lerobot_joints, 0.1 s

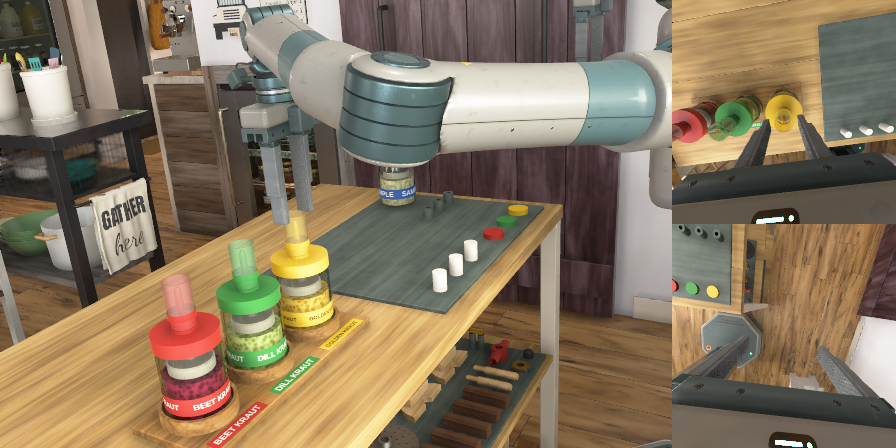R joints 117 86 -81 128 -65 116 -132, 348 -464 278, 0 0 -100, 0 -100 0, 128. L joints 106 63 -92 100 -81 100 -142, 569 426 210, 0 0 -100, -1 -100 0, 50. Torso joints 630. Base. Camera -35 1207 532, 53 -78 -34, -84 -53 -10
{"right_j1.pos": 116.6, "right_j2.pos": 85.9, "right_j3.pos": -81.1, "right_j4.pos": 127.7, "right_j5.pos": -65.0, "right_j6.pos": 116.0, "right_j7.pos": -132.1, "right_grip.pos": 100, "left_j1.pos": 105.5, "left_j2.pos": 62.8, "left_j3.pos": -91.9, "left_j4.pos": 100.5, "left_j5.pos": -80.9, "left_j6.pos": 100.4, "left_j7.pos": -142.2, "left_grip.pos": 39, "t1.pos": 629.9, "forward.pos": 0.0, "left.pos": 0.0, "turn_left.pos": 0.0}

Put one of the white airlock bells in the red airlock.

{"right_j1.pos": 116.6, "right_j2.pos": 85.9, "right_j3.pos": -81.1, "right_j4.pos": 127.7, "right_j5.pos": -65.0, "right_j6.pos": 115.9, "right_j7.pos": -132.1, "right_grip.pos": 100, "left_j1.pos": 111.3, "left_j2.pos": 61.0, "left_j3.pos": -91.3, "left_j4.pos": 101.7, "left_j5.pos": -76.2, "left_j6.pos": 104.8, "left_j7.pos": -135.7, "left_grip.pos": 31, "t1.pos": 629.9, "forward.pos": 0.1, "left.pos": 0.0, "turn_left.pos": 0.0}
